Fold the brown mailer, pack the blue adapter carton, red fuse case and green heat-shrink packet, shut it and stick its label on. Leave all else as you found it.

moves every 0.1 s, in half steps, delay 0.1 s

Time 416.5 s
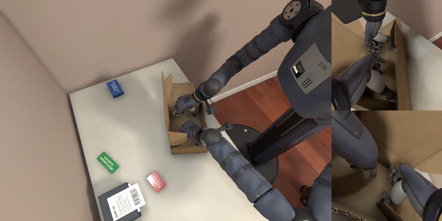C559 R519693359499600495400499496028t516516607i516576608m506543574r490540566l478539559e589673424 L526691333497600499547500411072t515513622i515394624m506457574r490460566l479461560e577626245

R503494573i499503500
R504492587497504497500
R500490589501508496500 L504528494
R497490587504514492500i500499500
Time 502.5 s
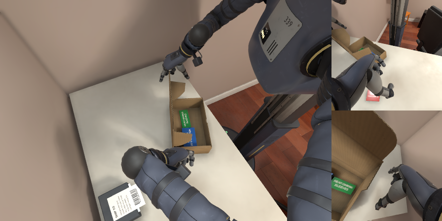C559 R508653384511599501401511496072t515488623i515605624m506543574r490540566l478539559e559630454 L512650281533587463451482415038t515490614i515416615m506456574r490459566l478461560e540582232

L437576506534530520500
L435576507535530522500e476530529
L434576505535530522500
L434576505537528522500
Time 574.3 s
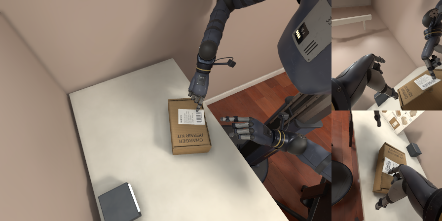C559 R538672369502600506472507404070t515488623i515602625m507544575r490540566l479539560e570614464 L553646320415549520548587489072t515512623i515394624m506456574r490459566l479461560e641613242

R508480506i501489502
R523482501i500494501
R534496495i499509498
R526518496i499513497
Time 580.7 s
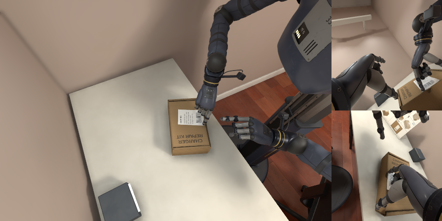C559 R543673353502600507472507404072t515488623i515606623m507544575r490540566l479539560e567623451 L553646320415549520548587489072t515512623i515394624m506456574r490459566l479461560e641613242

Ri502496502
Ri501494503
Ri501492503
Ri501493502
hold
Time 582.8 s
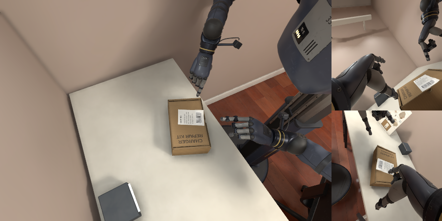C559 R538655378502600505464505407071t515488623i515605624m507544575r490540566l479539560e573606473 L553646320415549520548587489072t515512623i515394624m506456574r490459566l479461560e641613242

hold
hold
hold
hold
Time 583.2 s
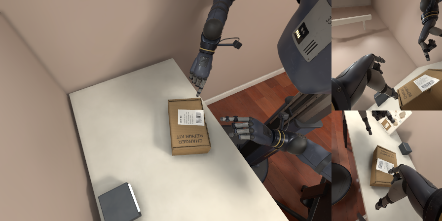C559 R538655378502600505464506407071t515488623i515605624m507544575r490540566l479539560e573606472 L553646320415549520548587489072t515512623i515394624m506456574r490459566l479461560e641613242

R500500500
hold
hold
hold
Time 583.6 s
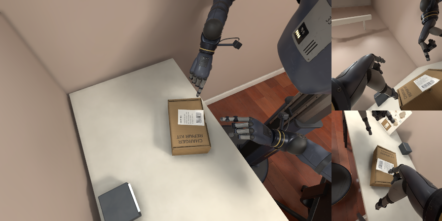C559 R538655378502600505464506407071t515488623i515605624m507544575r490540566l479539560e573606472 L553646320415549520548587489072t515512623i515394624m506456574r490459566l479461560e641613242

hold
hold
hold
hold
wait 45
done
